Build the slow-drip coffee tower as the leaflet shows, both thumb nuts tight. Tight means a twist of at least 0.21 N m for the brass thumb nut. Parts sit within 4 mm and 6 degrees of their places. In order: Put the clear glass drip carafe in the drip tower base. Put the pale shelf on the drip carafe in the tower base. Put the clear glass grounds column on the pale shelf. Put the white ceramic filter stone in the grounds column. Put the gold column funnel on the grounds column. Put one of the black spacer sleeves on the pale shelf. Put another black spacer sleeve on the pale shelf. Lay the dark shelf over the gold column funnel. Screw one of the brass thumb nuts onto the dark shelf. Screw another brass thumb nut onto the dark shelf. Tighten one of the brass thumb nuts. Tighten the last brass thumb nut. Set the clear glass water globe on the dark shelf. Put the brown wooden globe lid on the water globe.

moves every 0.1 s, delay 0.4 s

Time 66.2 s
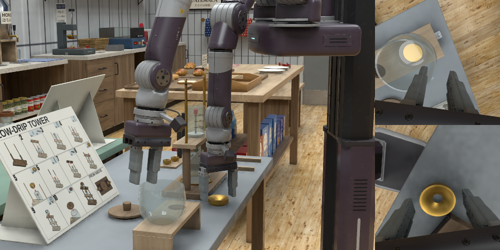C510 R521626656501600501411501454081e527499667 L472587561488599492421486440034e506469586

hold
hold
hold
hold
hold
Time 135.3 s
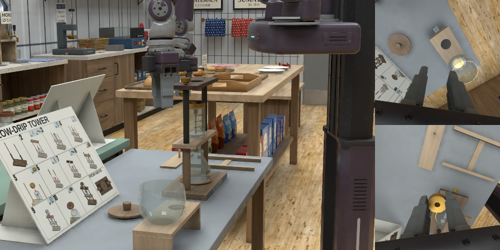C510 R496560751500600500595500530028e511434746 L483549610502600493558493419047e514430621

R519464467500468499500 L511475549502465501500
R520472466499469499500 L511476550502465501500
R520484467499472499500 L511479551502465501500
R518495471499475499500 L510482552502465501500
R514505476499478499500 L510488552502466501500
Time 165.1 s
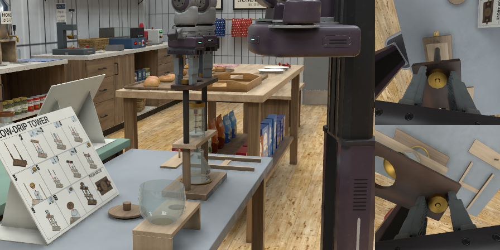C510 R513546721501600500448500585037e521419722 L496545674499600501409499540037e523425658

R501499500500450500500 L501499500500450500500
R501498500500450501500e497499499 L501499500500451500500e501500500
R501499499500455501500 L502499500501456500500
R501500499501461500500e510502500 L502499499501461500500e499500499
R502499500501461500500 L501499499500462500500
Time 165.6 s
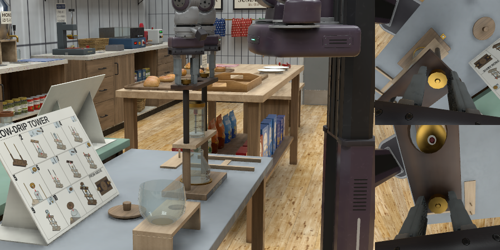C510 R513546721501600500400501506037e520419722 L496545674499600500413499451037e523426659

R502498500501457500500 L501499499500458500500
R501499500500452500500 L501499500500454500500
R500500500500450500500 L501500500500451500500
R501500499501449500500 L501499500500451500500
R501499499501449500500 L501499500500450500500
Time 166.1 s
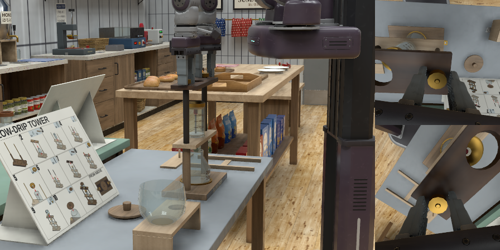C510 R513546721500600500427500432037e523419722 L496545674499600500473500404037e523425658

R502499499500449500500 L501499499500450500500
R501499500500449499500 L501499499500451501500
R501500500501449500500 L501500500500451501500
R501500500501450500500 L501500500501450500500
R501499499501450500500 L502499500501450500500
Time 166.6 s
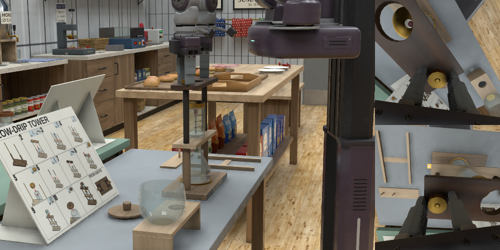C510 R513546721500600500514500401037e522419722 L496545674500600500560500420037e523426658

R501499499500449500500 L501499499500451500500
R502499500500459500484 L501499499500461500484
R502499500500497500500 L501499500500498500500
R502499500500535500500 L502499500500535501500
R502499500500553500500 L502499500500552501500
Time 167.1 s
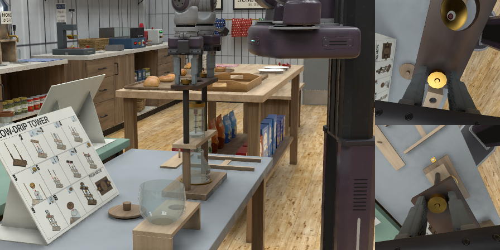C510 R513546721500600500589500455037e521419722 L496545674500600500600500500037e523426658

R502499500500556500492 L502499500500555500491
R502499499500555500500 L502499500500556500500
R502499499500555500500 L502499500500556500500
R502499499500554501500 L502499500500555500500
R502499499500554501500 L502499500500555500500
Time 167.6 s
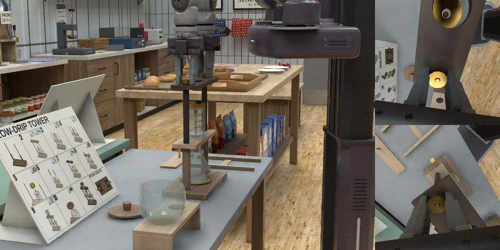C510 R513546721501600500555500417028e522419722 L496545674499600501587501451029e523426658

R502499499500554500500 L502499500500555500500
R502499499499554500500 L502499500500555500500
R502499499499555501500 L502499499500555500500
R502499499500554501500 L502499499500555500500
R502499499500554501500 L502499499500555500500
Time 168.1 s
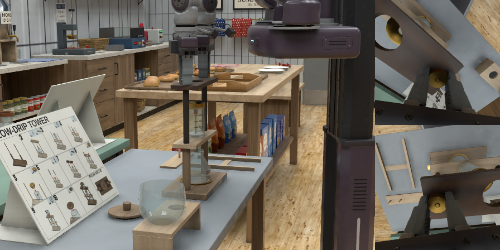C510 R513546721501600501458501409028e522420722 L496545674499600501504501400029e523426658

R502499499500554501500 L502499499500554500500
R502499499500554501500 L502499499500554500500
R502499499500554500500 L502499499500555500500
R502499499500555500500 L502499499500555500500
R502499499500555500500 L502499499500555500500
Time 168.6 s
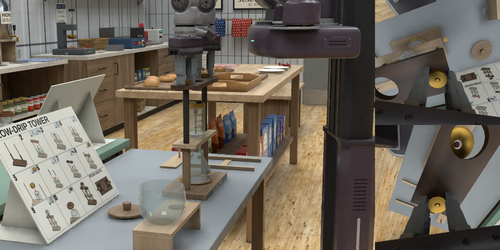C510 R513546721501600500401501488028e522420722 L496546674499600501417500445029e523426658

R502499499500554500500e497499499 L502499499500555500500
R501499499500482500500 L501499500500481500500
hold
hold
hold
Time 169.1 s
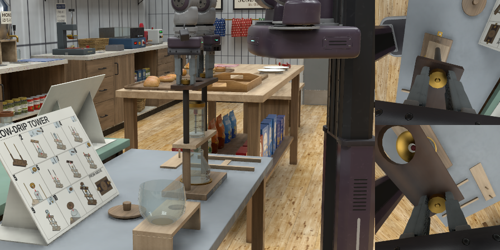C510 R513546721501600500437500578030e521419722 L496546674500600500409499541029e523426658

hold
R501499499500507500500 L501499500500507500500
R501499499500515500500 L501499500500516500500
R501499499500519500500 L501499500500520500500
R501499500500520500500 L501499500500520500500
R502499500500521500500 L501499500500520500500
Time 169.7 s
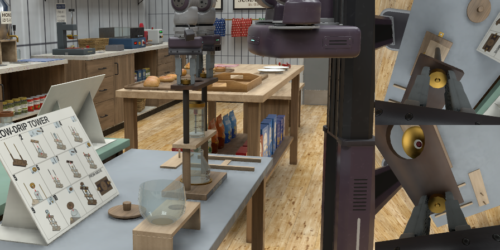C510 R513546721501600500415501553028e521419722 L496546674500600500400500507028e523426658

R502499500500521501500 L501499500501519500500
R501500499500516501500 L501499499501515500500
R501499499500510500500 L501499499500511500500
R501499499500507500500 L501499499500509501500
R501499499500507500500 L501499500500508501500
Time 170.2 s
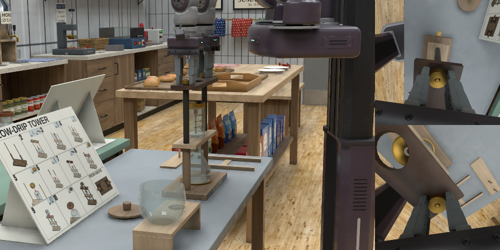C510 R513546721501600500437500578029e521419722 L496546674500600500409500541028e523426658

R502499500500507500500 L501499500500508500500
R502499500500507500500 L501499500500507500500
L501499500500505500500
R501499499500502500500
hold
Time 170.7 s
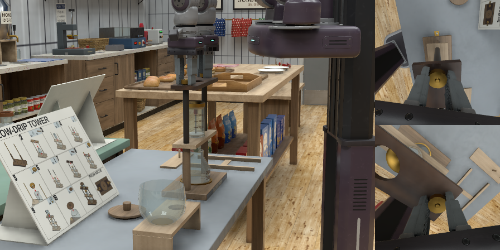C510 R513546721500600500451500587029e521420722 L496546674499600501416499555029e523426658

hold
R501499499500505500500
R501499499500510500500
R501499500500512500500
R502499500500511500500
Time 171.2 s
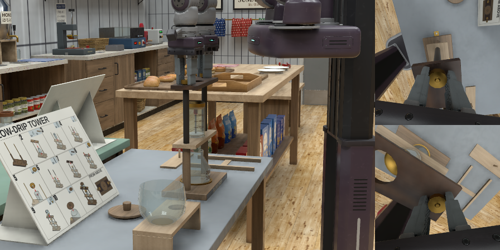C510 R513546721501600500456500590029e521419722 L496546674500600501419499559029e523426658

R502499500500508500500
hold
hold
hold
hold
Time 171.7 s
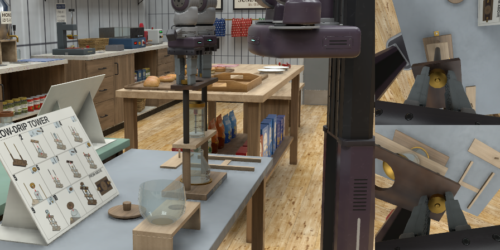C510 R513546721501600500470500595029e521419722 L496546674500600501419499559029e523426658

hold
R502499499
hold
hold
R502499499500501500516 L501499499500501500515
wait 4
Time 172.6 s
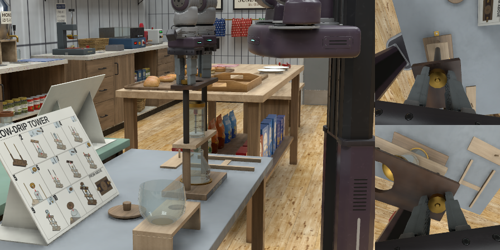C510 R513546721501600500472500596029e521419722 L496546674500600500419500559030e523426658

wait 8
Re510501501
R501497500e502498501 L501497500
R501490500e522495503 L501490500e499498500
R501484500500499500500e520496502 L501483499e510489494
R502478503501497500500e528485504 L502481497e508494494
R501479504501494500500e522486504 L501482494500498501500e509488491
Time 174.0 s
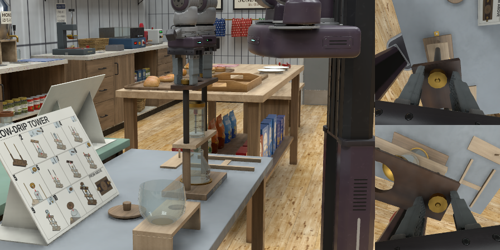C510 R513546721501600500472500596044e521419722 L496545674500600500420500560044e523425658

R499483504500491500500e516490504 L500484490500496501500e508489489
R496482508500487500500 L497485484501494500500e507490486
R493479516501483500500 L494488475501490500500e504491482
R490477524501480500500 L492492465500486501500e502494479
R487478534501477500500 L490499456500483501500
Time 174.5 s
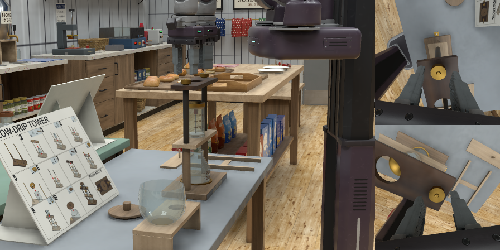C510 R513537722500600500464501593044e533413724 L496536672499600501418498558044e528419654

R484480541501475500500 L489506450500480501500
R482484545501474500500 L488511447500479502500
R481489547501474500500 L488515446499479502500
R481492547501474500500 L488517446499479502500
R484494543501475500500 L488519447499479502500
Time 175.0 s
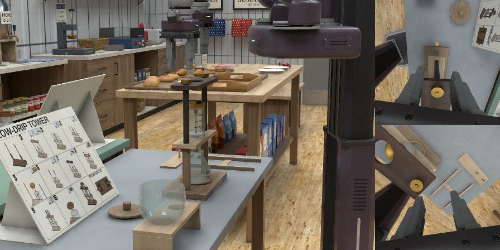C510 R507526737500600499432501573044e540408731 L491534652497600503406497534044e527417642

R487495536501478500500 L489520447498480502500
R490496528502482500500 L490521447498481502490
R494497520502488500500 L490522448498482502500
R497498512501492500500 L490524448498483503500
R499498505 L490524448498484503500
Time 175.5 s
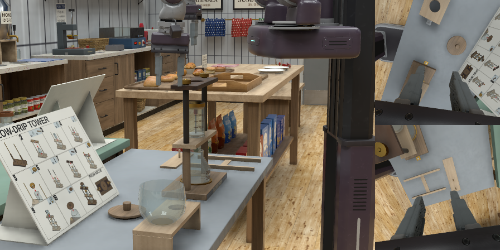C510 R497522759501600498406501535044e536410742 L484544624494600501400494496044e518424627

R500499501 L490525449498485502500
L490526449498486502500
L490527450498487502500
L491528451498488502500
L491530453498489502500
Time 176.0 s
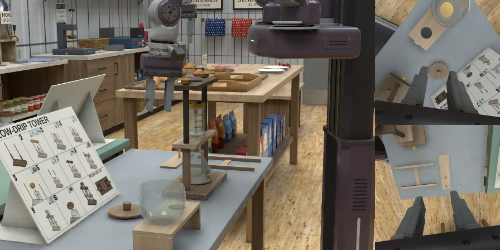C510 R495521765501600499403501523044e534411744 L478556597491600498406491466034e511437609

L492532455498490502500
L493534460498491502500
L495533470498493502500
L497529481498495502500
L499523491
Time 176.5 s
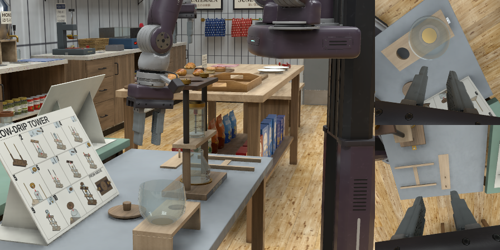C510 R495521765501600500403501523044e534411744 L473572571490599494416488447034e508455593

L500516497
L500507500
hold
hold
hold
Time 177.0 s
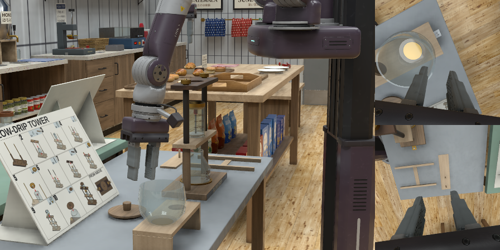C510 R495521765501600500403501523044e534411744 L471586561489599492420486441034e507470588

hold
hold
R501500501
L501499501
hold
R501499501
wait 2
L502503500
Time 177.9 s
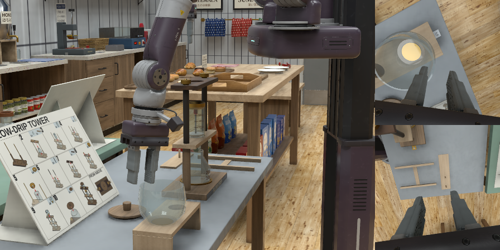C510 R495521765501600500403501523044e534411744 L471587562488599492420486441034e507471588

L504508500500499500500
L504511499
L503512500499499500500
L502512500
L501512501
L501511500
L501510500
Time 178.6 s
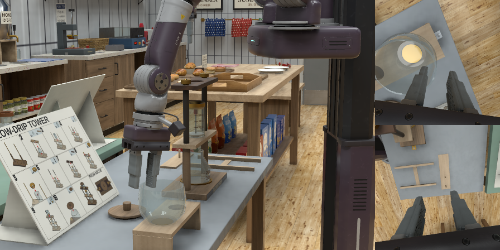C510 R495521765501600500403501523044e534411744 L472591561489599492421486441034e507475587

L501506500
L501502501
hold
L501499501500500500466
hold
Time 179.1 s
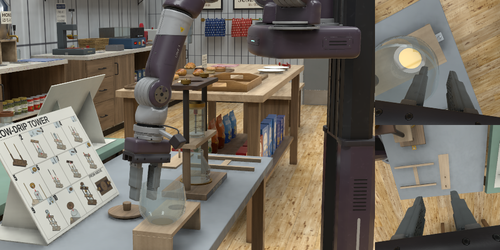C510 R495521765501600500403501523044e534411744 L472597561489599491421486440034e506480587

hold
hold
hold
L501494500
L501488500
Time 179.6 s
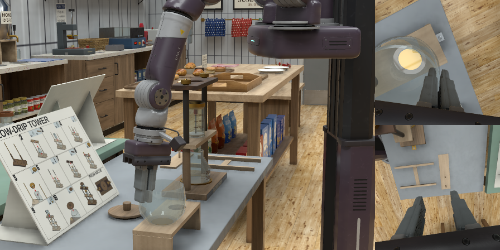C510 R495521765501600500403501523044e534411744 L472598561489599491421485440006e506481587

L501480500
L500474501
L501472501
R501500501 L501476500
L501486500
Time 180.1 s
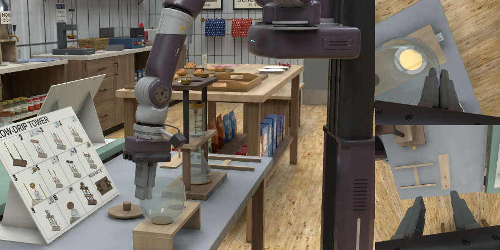C510 R495521765501600500403501523044e534411744 L472594561488599491421485440006e507476587

L501494501
hold
hold
L502493504
L502487508500501500500
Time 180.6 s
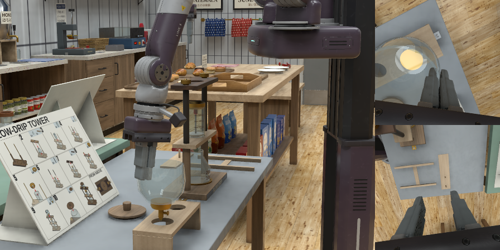C510 R495522765501600500403501523044e534411744 L472585561488599491421485440006e507468588

L503482513501502500500
L505478518501503499500
L507471525500505499500
L509465533500506499500
L510462539501507500500
